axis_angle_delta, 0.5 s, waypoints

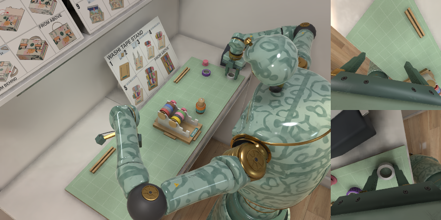R 379 -463 26, 0 0 -100, -99 11 0, 44. L 448 320 177, -1 0 -100, 57 -82 -1, 110. Base. Camera 36 753 1048, 36 -58 -73, -85 -53 0

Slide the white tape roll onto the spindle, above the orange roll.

right position: 0.3 2.1 2.7; rotation: 0.01 0.00 1.00 3.8; gripper: 3.4
left position: 0.0 0.0 0.0
base: 0.0 0.0 0.0
